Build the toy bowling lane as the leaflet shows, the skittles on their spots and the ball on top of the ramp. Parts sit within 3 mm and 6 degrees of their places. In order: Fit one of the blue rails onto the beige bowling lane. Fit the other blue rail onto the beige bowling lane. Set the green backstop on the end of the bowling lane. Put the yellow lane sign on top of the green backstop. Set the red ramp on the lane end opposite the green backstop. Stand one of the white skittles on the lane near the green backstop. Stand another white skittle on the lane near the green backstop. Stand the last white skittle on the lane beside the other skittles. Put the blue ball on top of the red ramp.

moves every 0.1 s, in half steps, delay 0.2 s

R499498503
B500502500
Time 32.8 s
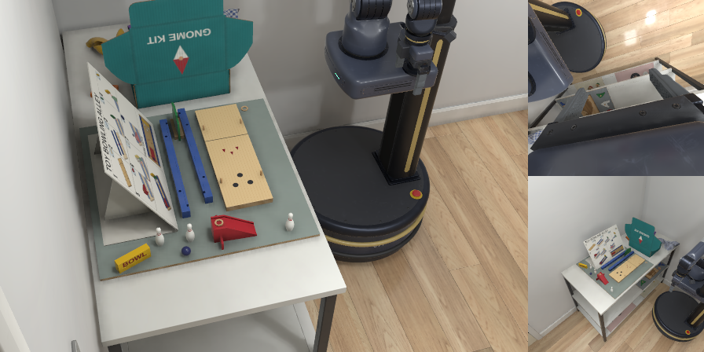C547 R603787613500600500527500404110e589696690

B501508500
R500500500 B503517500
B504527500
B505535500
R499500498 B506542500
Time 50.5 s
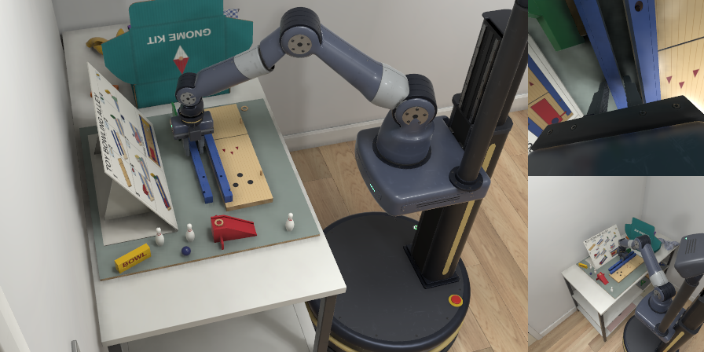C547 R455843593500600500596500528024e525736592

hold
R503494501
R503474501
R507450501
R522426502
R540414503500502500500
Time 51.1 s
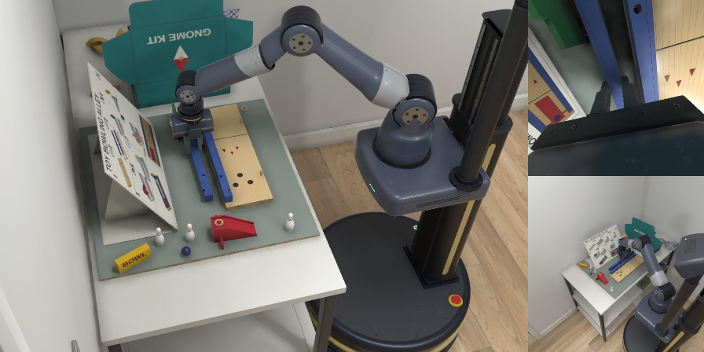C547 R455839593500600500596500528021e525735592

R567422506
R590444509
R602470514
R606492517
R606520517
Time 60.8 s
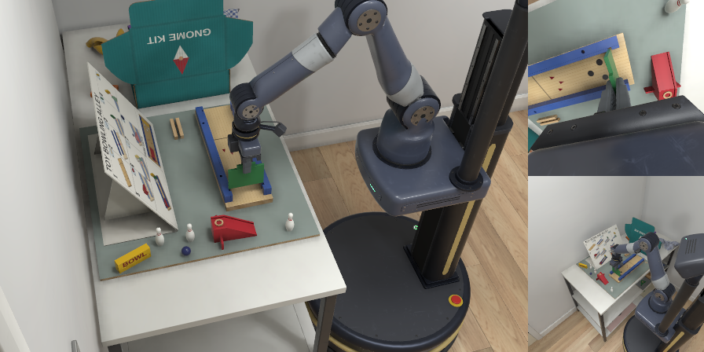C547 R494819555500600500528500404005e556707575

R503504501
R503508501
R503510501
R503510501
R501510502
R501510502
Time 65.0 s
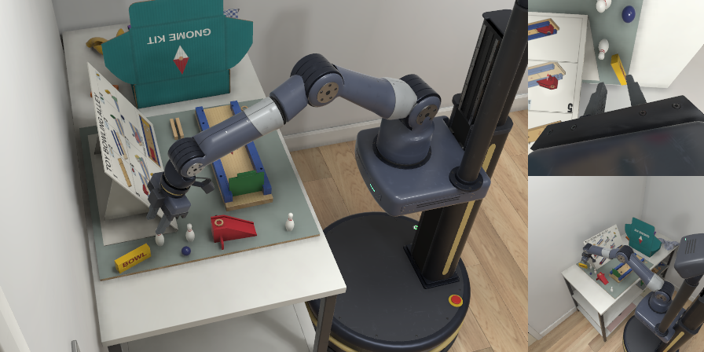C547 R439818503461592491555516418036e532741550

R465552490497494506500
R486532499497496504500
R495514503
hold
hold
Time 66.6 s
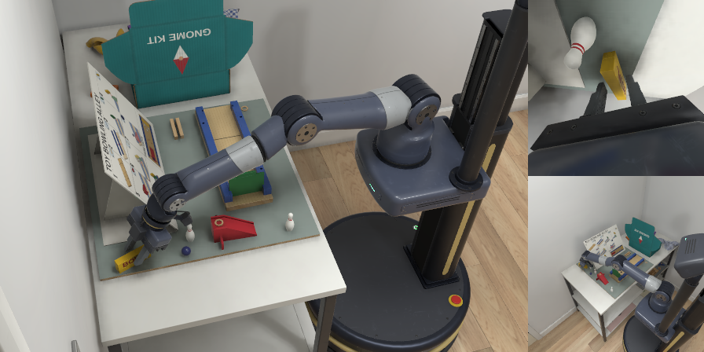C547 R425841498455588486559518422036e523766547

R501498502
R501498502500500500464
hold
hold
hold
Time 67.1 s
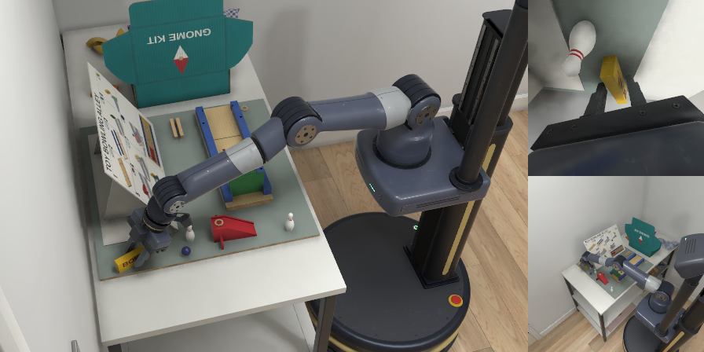C547 R425842498455588486559518422036e523767547

hold
hold
R503494501
R503480498
R510462497500502500500
R528444493499508498500
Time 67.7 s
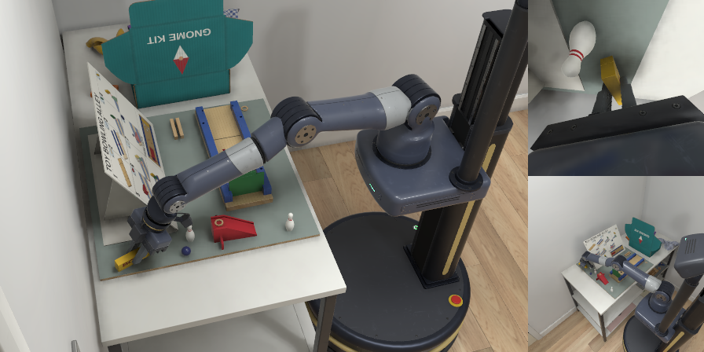C547 R426842498455588486559518422017e523767547

R548432496499512498500
R563430511497514499500
R573436528496516497500
R576446547495514496500
R576452558495512496500
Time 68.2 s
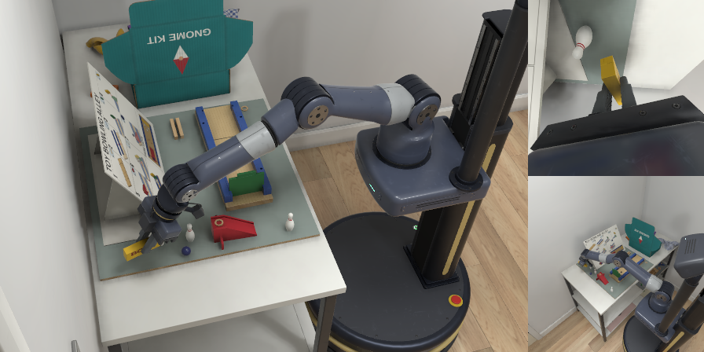C547 R435828498454588489553517417017e530748547

R574458567494512497500
R573462569494510497500
R572466572494510497500
R570468573495510496500
R570472576495508496500
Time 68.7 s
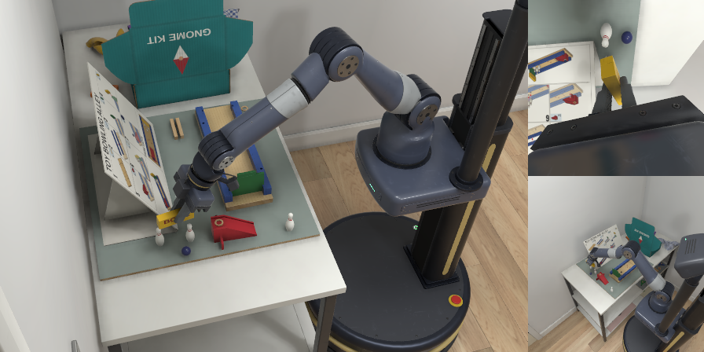C547 R454815513455589489544511411017e544722557

R570474576495508496500
R571476577494508497500
R570480576495508498500
R571486577496508497500
R570496576495508496500
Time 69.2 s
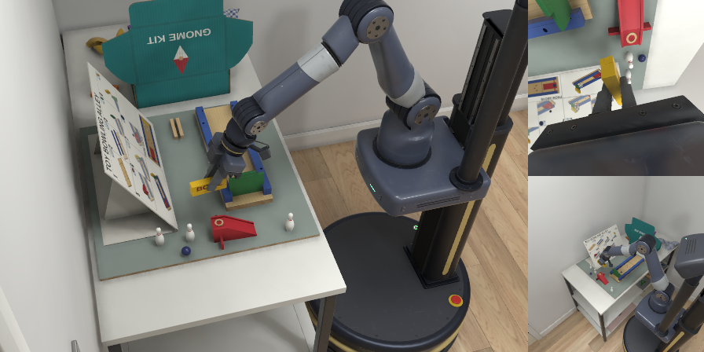C547 R471809530457589488537506407017e560706570

R568514572495508496500
R561532564496508497500
R543542545497506499500
R523540524
R508524510
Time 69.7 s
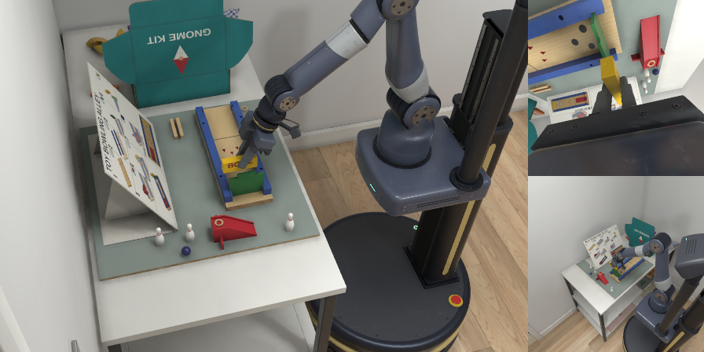C547 R489809550458590487530500405017e573699580

hold
R500500500
hold
hold
hold
R501502502
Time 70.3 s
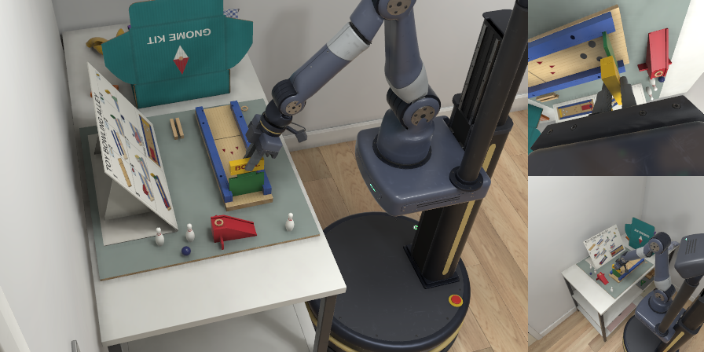C547 R494816555458590487528500404017e572699580

R502506499
R502508499499500503500
R502508499
R501508502
R501508502
R501508502
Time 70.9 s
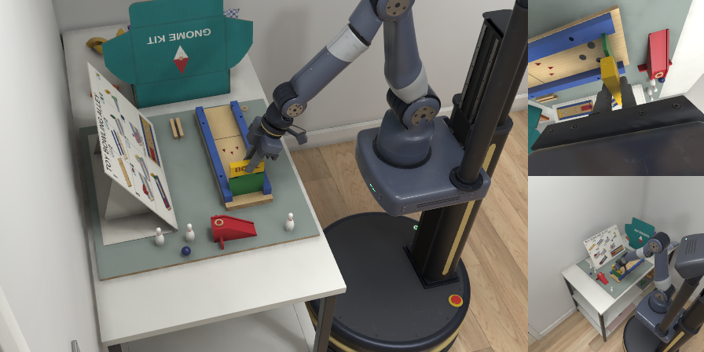C547 R494817555457589487528500404017e571700579

R501508502
R501508502
R501508502
R503506501
hold
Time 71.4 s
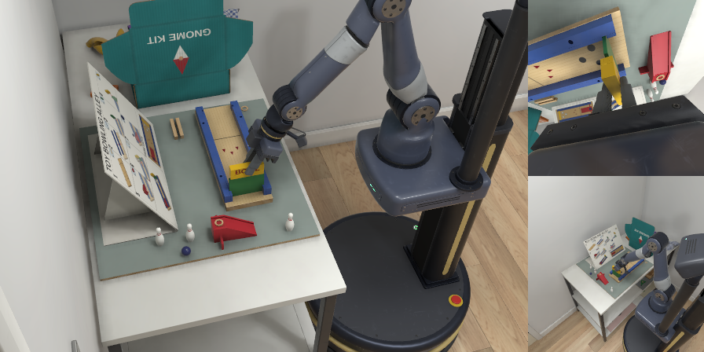C547 R494820555457589487528500404017e569701579

R500500500
hold
hold
R501500502500500500510
hold
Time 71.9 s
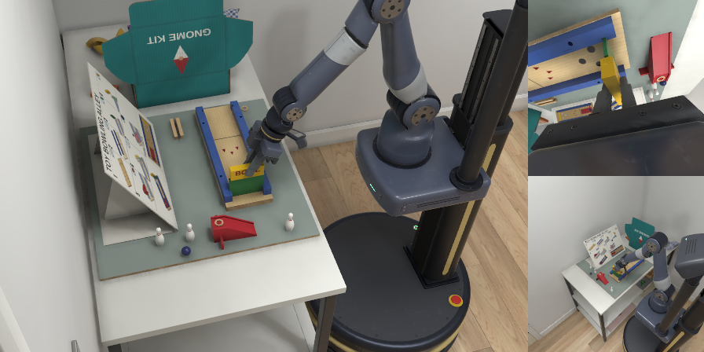C547 R494820555457589487528500404017e568701579

hold
hold
R500496500
R500480500
R500462500500500500533
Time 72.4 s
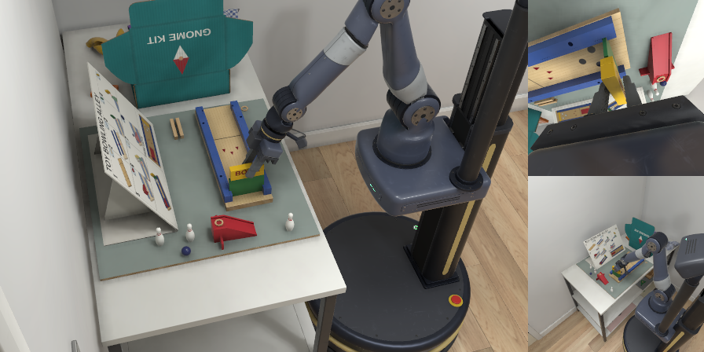C547 R494821555457589487528500404027e568701579

R499452494501502497500
R494452485502502492500
R486458467505502484500
R478468448508502477500
R473492431508502470500
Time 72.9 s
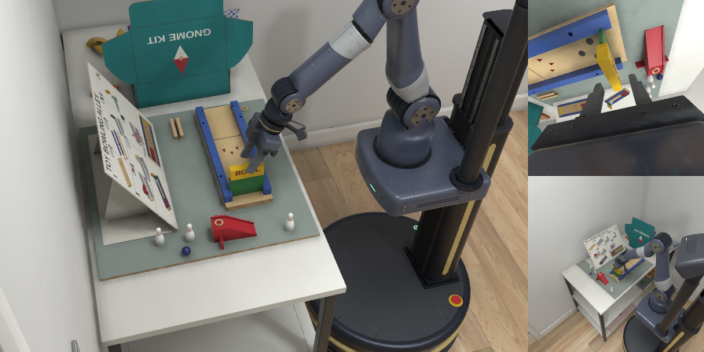C547 R493811553459591488528500404050e574699580

R472516422508504466500
R475538422508504468500
R481554428505504472500
R485566440505504476500
R487570452503504480500
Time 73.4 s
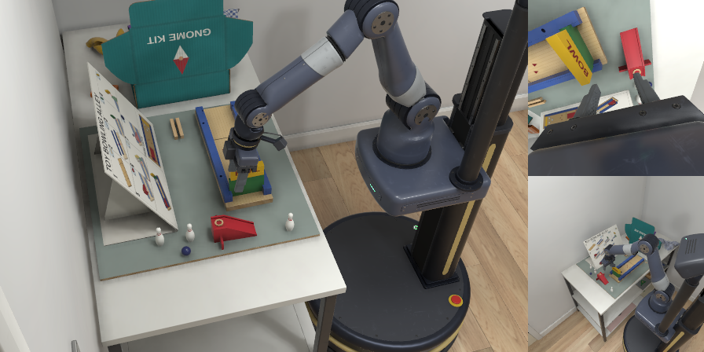C547 R487811535485599496525500403060e559707569

R492562470500502488500
R497548486500500496500
R501524497
hold
hold
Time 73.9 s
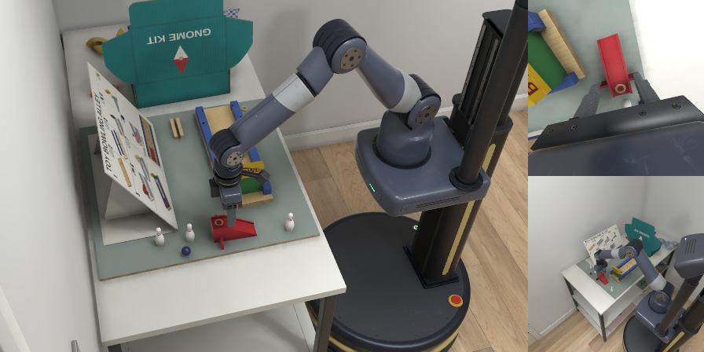C547 R484828523500600500522500403060e544721558

hold
R503512501
R503528501500502500500
R503540501
R503544501
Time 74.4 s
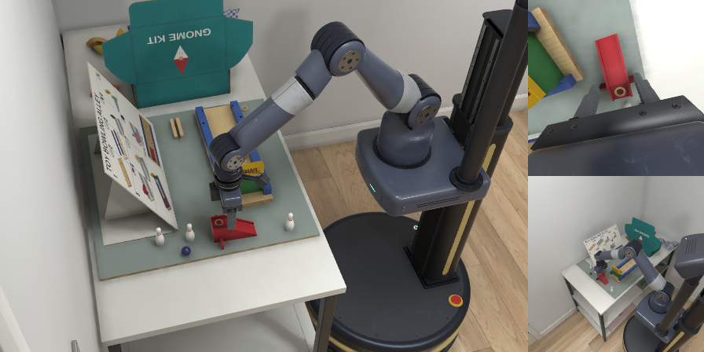C547 R484831523500600500522500403060e544722558

R503542501
R501534502
R501520502
R501510502500500500460
R501502502500500500460
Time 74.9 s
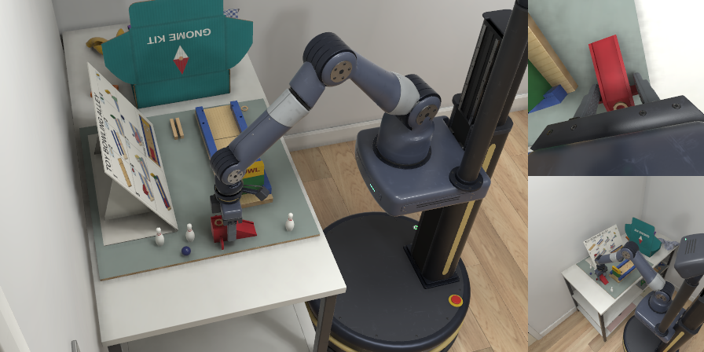C547 R484841523500600500522500402060e540727555

R501498502500500500460
R502498503500500500460
R501498502500500500490
R501498502500500500490
R501494502500500500490
R502476503500502500500
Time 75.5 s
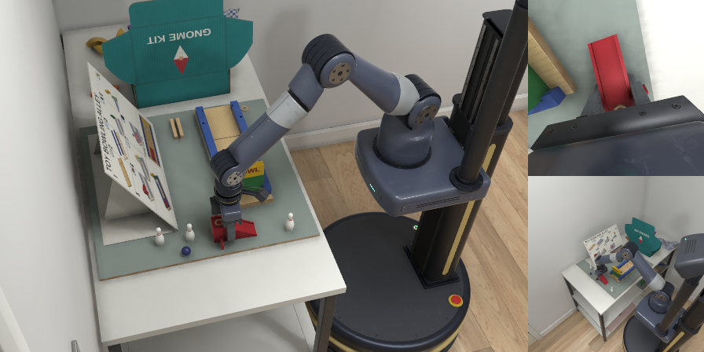C547 R484843523500600500522500402043e539728555

R501454506500504500500
R495426516499514498500
R492408527499524498500
R490402540499530498500
R489406550501536497500
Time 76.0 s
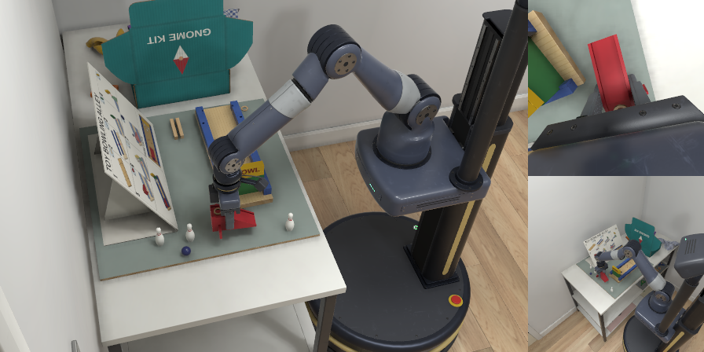C547 R483831525501600500514500401043e542724557

R486414561501540497500
R485424572501542497500
R486438586501542497500
R487456596502540499500
R489474603502540499500
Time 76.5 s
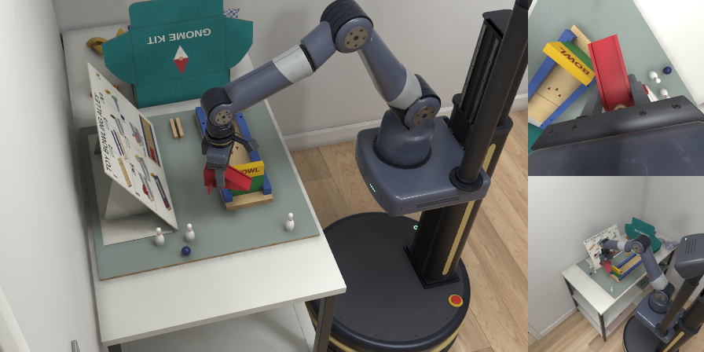C547 R479808541503600499479500402043e548714568

R489488604503538501500
R491500608503536501500
R493508607501534502500
R494516604501532502500
R494520604501530502500
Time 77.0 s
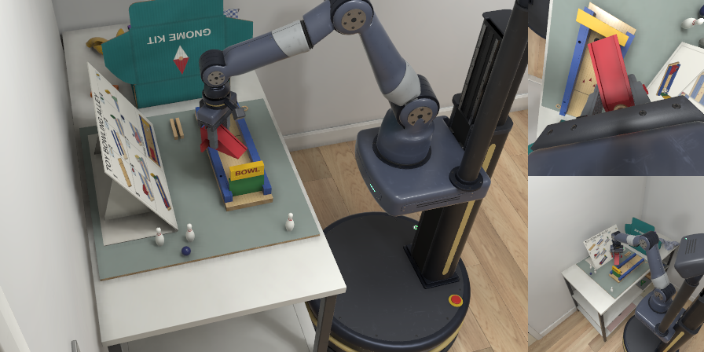C547 R476804569503600499445501416043e550710580

R494522604501530502500
R494524604503532501500
R493526602503534501500
R494528600501534502500
R494532600502536503500
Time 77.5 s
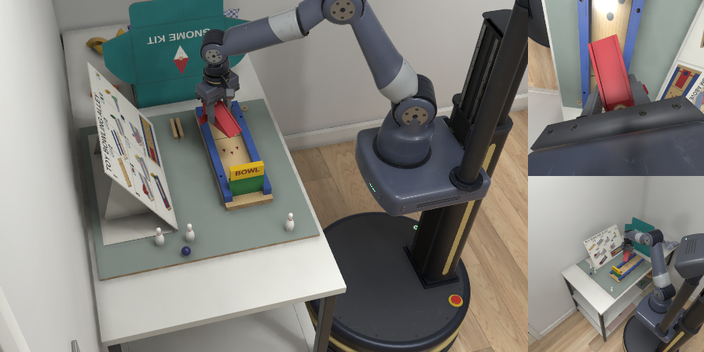C547 R474811597502600499423501436043e548712592

R495538597501536502500
R497550589501534502500
R499560576501532502500
R500558550501522502500
R500546525500512500500
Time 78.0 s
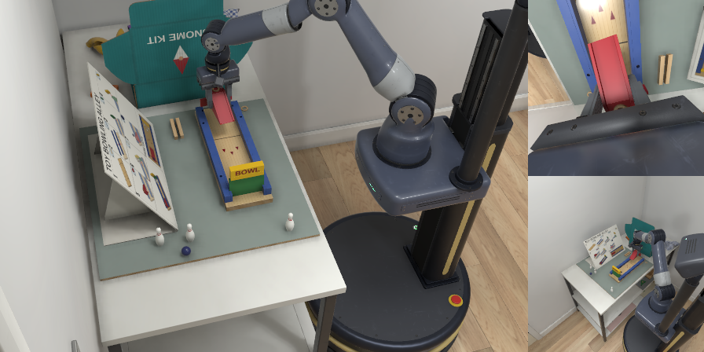C547 R472822622500600499406500465043e542718604

R499524507
R501506502
R502498499501500502500
hold
R502498499
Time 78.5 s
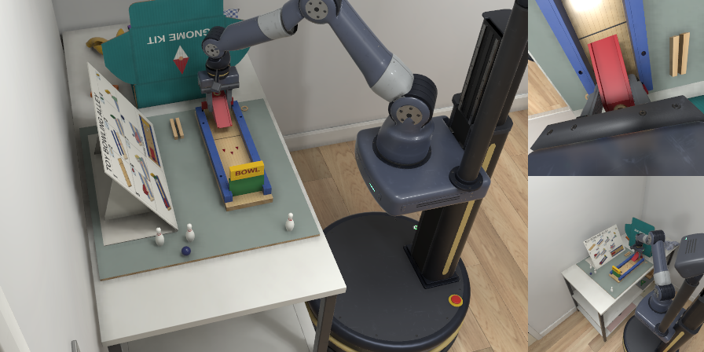C547 R471831628500600499404500473043e538723609

hold
hold
hold
R503498498
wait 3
R502500499
R501504502
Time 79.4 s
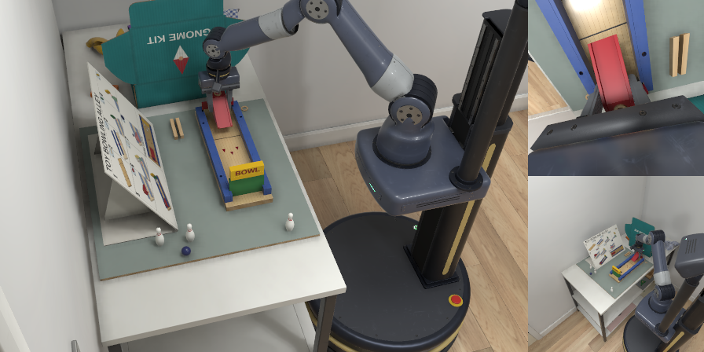C547 R471831627500600499404500473043e538723609

R501506502
R503508501
R502508499
R502510499
R500510500
